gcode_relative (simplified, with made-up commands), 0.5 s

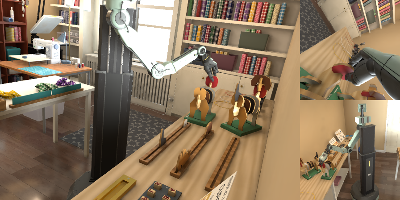R -111 727 283, 27 41 -87, -77 63 5, 5, tips 19 41 149, 31 66 151, 8 66 150, -13 52 68. Base. Camera 1537 -10 632, -94 16 -31, 13 99 11

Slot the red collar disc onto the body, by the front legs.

G91 G1 X0.8 Y-0.7 Z1.7 A0.0 B0.0 C0.0 S16.9
M100 (thumb) -0.8 -8.0 0.0
M100 (index) -0.6 10.8 -0.2
M100 (middle) 0.0 9.3 0.4
M100 (ring) 0.0 -1.1 3.0
